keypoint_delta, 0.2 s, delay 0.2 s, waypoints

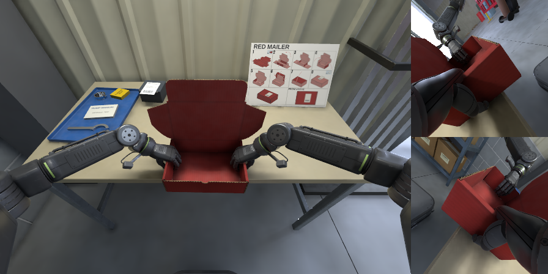R 131 543 344, 1 100 2, -100 1 0, 5, tips 14 32 102, 17 49 104, 4 50 104, -10 50 102, -23 52 92. L -125 540 347, 14 99 2, -99 14 2, 11, tips 13 -24 103, 18 -48 103, 3 -48 105, -11 -48 101, -24 -50 92. Base. Head 0 47. Camera 1338, 0 73 68, 100 0 0

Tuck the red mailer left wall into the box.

R502505501491500498501499498t503516493i500491496m500498498r500499500l500500500 L494514502516498492494500493t500493499i500501500m500502500r500500500l501500500 B500500500 E499500
